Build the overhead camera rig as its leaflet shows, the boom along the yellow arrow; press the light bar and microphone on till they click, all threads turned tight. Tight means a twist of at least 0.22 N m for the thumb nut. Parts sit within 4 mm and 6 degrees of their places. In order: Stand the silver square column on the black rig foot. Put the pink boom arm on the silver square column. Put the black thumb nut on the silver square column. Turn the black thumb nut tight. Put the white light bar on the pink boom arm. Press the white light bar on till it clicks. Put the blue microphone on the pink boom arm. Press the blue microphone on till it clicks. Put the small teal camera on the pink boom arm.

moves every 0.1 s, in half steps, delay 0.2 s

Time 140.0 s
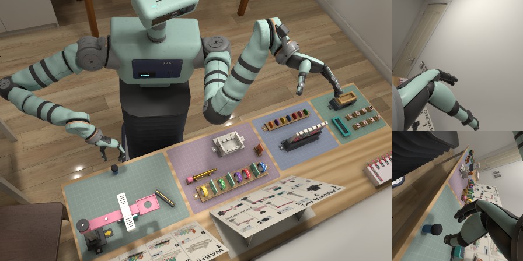C559 R455767364506591458599499513041t512513605i518566605m504566605e366730411 L591627355507513401400503493080t513510603i518411604m503411605e544691380

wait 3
R502496502
hold
hold
R504522497498500502500
R504550491
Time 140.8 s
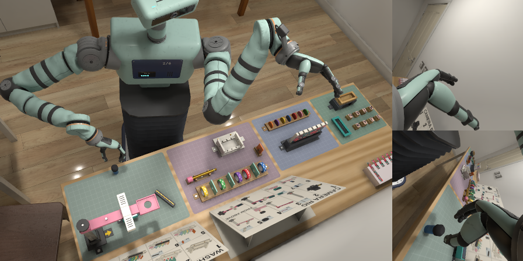C559 R455767364506591458599499513041t512513605i518566605m504566605e366730411 L591627355507513401400503493080t513510603i518411604m503411605e544691380

R506562489
R504562489
R502550491
R503534495
R502518500
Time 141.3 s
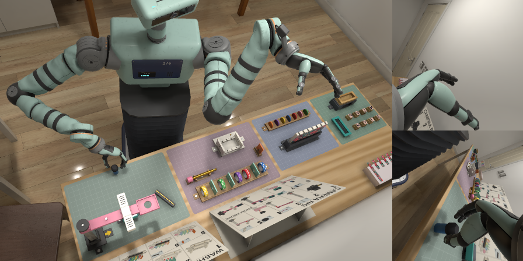C559 R456781361505591458599500513041t512513605i518566605m504566605e370740413 L591627355507513401400503493080t513510603i518411604m503411605e544691380

hold
hold
hold
Rt500506500i500495500m500495500
hold
Rt500506500i500495500m500495500
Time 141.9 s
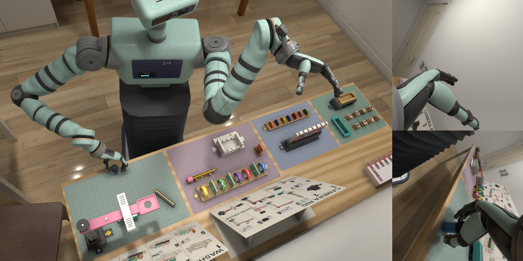C559 R456785360505591458599500513039t512514605i518565605m504565605e370742413 L591627355507513401400503493080t513510603i518411604m503411605e544691380

Rt500506500i500495500m500495500
Rt500506500i500495500m500495500
Rt500506500i500495500m500495500
Rt500506500i500495500m500495500
Rt500506500i500495500m500495500
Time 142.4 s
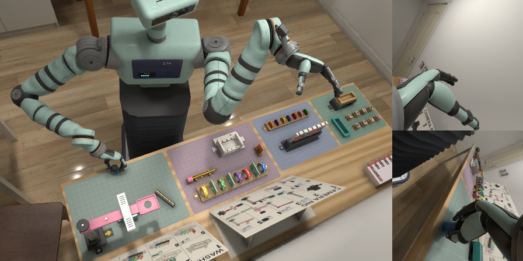C559 R456785360505591458599500513022t512523605i518557605m504557605e370742413 L591627355507513401400503493080t513510603i518411604m503411605e544691380

Rt500501499i500499500m500495500
Rt501506498i500497499m500499499
Rt501512496i500493498m500498498
Rt502518495i500490497m500496498
Rt502518494i499489496m500494498
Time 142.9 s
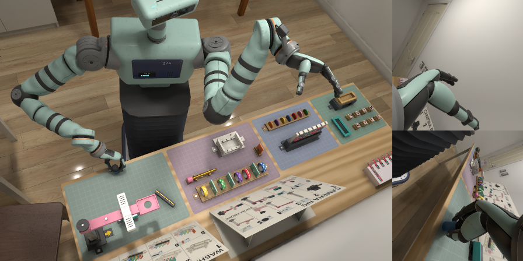C559 R456785360505591458599500513017t513525605i518555605m504554605e370742413 L591627355507513401400503493080t513510603i518411604m503411605e544691380

hold
hold
hold
hold
hold
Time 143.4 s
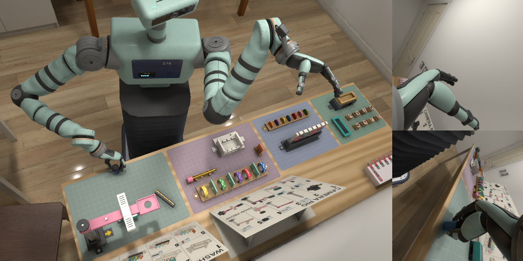C559 R456785360505591458599500513015t513527604i517555605m503554605e370742413 L591627355507513401400503493080t513510603i518411604m503411605e544691380

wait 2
R500486502
R502470500
R503452495500502500500e499482486
R502436491500506500500e499474478
R505422483500510500500e499464467
R506414470500516500500t501516495e506460458
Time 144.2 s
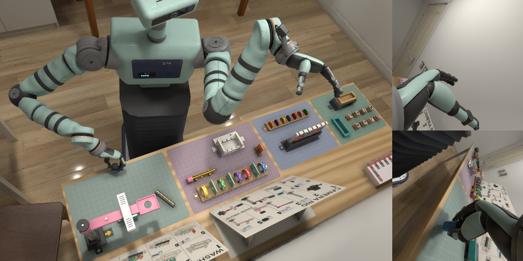C559 R456778359505591458599500512015t513527604i517555605m503554605e370737410 L591627355507512401400503493080t513510603i518411604m503411605e544691380

R506408462500520500500e511460455
R507408458500522500500e513456452
R509410455500524500500e518454449
R509410455498524500500e522454450
R509410453498524500500e527454452
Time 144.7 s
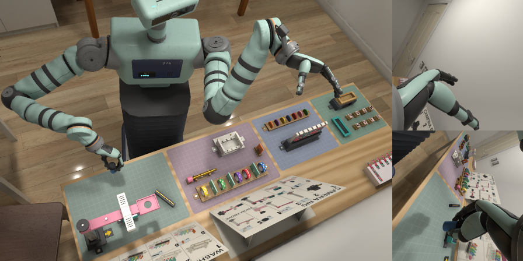C559 R457754349497591458600501495015t512526605i517554605m503554605e372725398 L591627355507513401400503493080t513510603i518411604m503411605e544691380

R509408453498524500500e527454453
R510412451498524500500
R511418445500526500500
R511426434500526500500
R511440424498526500500
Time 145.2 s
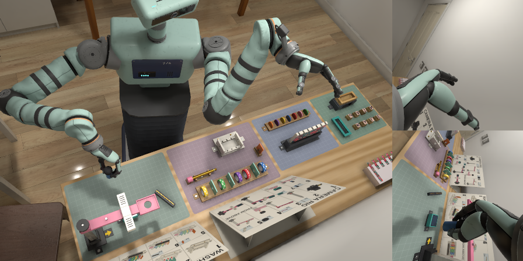C559 R459731335487590459596501472015t512526605i517554605m503554605e381711385 L591627355507512401400503493080t513510603i518411604m503411605e544691380

R513456416496526501500
R514472409496526501500
R512490412498524500500
R510504422498520500500
R507518443496514501500
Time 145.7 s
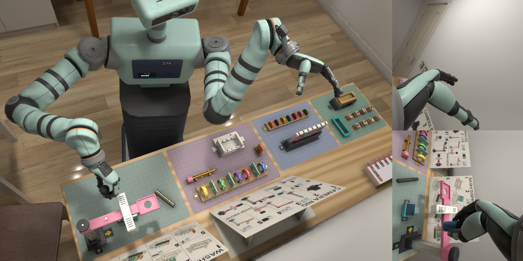C559 R462718312477591464586502449015t512526605i517554605m503554605e396705373 L591627355507513401400503493080t513510603i518411604m503411605e544691380

R504530469496508501500
R501528487
hold
R500502502
hold
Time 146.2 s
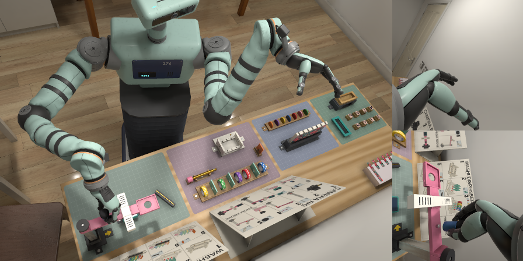C559 R463724301473590466581502441015t512526605i517554605m503554605e401708370 L591627355507513401400503493080t513510603i518411604m503411605e544691380

hold
R501500504
R499504504502500500500
R498506502502500498500
R498506502502500498500
